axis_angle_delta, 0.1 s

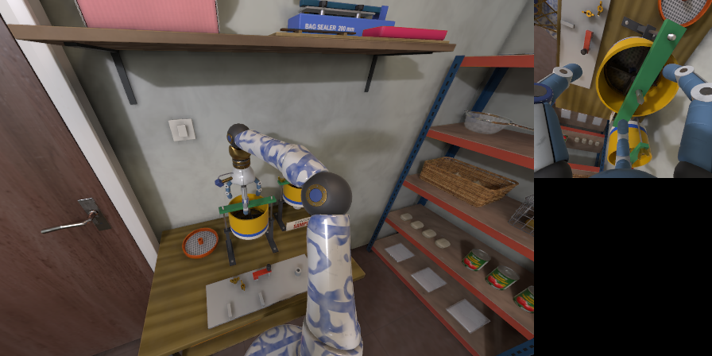R 564 32 1184, 1 0 -100, 99 -16 1, 110, tips 0 -64 147, 55 31 147, -53 31 147. Base. Camera 25 122 1622, 80 -27 -53, -32 -95 0

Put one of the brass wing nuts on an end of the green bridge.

position: -3.3 1.4 -1.1; rotation: 0.02 0.04 -1.00 6.8; gripper: 9.2; thumb: 0.0 0.7 0.0; index: -1.0 -0.6 0.0; middle: 1.1 -0.6 0.0
base: 0.0 0.0 0.0
